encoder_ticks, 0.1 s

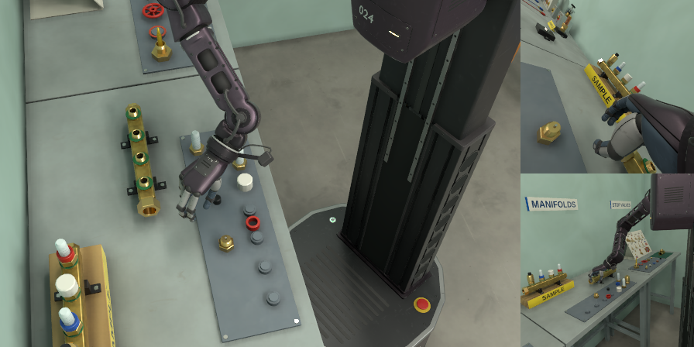R joints 58 39 -119 106 -16 -64 114, 441 -103 84, 26 4 -96, 96 13 27, 31, tips 13 19 104, 20 63 105, 5 64 104, -9 34 55, -18 33 50. Torso joints 851. Base. Camera 786 499 1123, -38 -46 -80, -77 63 0
2704,2490,697,3251,1861,1325,3345,31,13,19,104,20,63,105,5,64,104,-9,34,55,-18,33,50,851,0,0,2048

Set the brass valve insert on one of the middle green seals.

2779,2430,647,3226,2013,1449,3233,39,13,13,104,20,65,105,5,66,105,-9,34,56,-18,33,51,849,0,0,2048
